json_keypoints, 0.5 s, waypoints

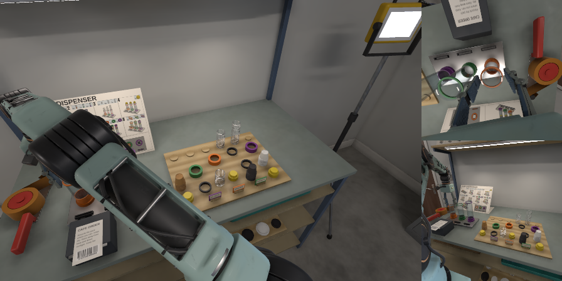R 578 382 152, 0 -1 -100, -8 100 -1, 67. Base. Camera -1 104 692, 71 -27 -65, -36 -93 0
{"arm": {"points": [578.3, 383.4, 271.6, 581.3, 338.9, 152.0, 574.5, 425.6, 151.2]}, "base": [0.0, 0.0, 0.000]}

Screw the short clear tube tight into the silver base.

{"arm": {"points": [576.9, 382.9, 270.6, 575.6, 347.7, 151.0, 578.0, 415.6, 150.3]}, "base": [0.5, 0.4, 0.000]}
